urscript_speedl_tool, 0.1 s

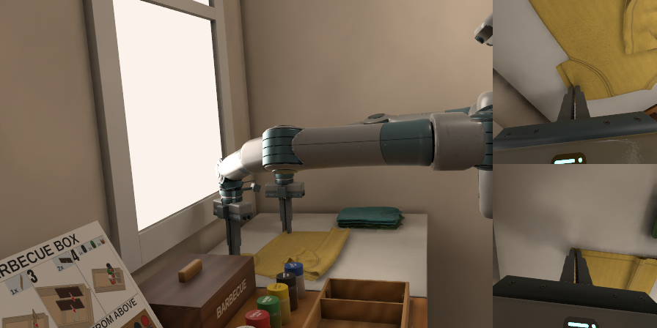R 105 463 1689, -1 100 1, 94 1 -34, 4. L -71 459 1426, -3 100 1, 64 2 -77, 4. Base. Camera 1258, -1 13 99, 100 8 0

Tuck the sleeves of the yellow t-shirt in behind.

speedl(in_tool([0.008, 0.011, -0.037, 0.07, 0.04, -0.03]), a=5) # right
rq_move(245) # right
speedl(in_tool([0.017, 0.031, -0.092, 0.30, -0.11, -0.18]), a=5) # left
rq_move(245) # left
set_base([0.000, 0.000, 0.00])
